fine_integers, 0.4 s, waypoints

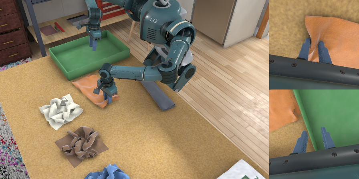R 435 -102 153, 17 -1 -99, -1 -100 1, 36. L 498 207 13, 1 -5 -100, 22 -97 5, 22. Base. Camera 868 1104 999, -37 -62 -69, -86 51 1
43460,-10184,15344,31217,-78,2609,3559,49823,20733,1337,30728,3501,139,2224,0,0,0

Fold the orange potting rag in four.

43485,-10181,15330,31218,-78,2603,3559,49867,20428,1133,30731,3521,89,1771,-3,13,1
